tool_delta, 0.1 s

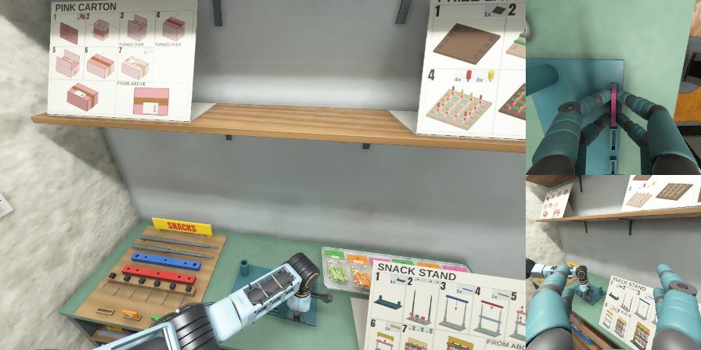R 450 304 44, -38 5 93, 93 0 38, 112, tips 19 -66 131, 19 66 131, -19 66 131, -19 -66 131. L 108 731 353, 2 100 3, -24 4 -97, 3, tips 19 10 131, 19 -9 131, -19 -9 131, -19 10 131. Base. Head 20 32. Camera 777, 0 53 85, 100 0 0

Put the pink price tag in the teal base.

R500500500500500500500t500500499i500500499r500500500 L500500501500500500513t500509500i500490500m500490500r500510500 B500500500 E500500
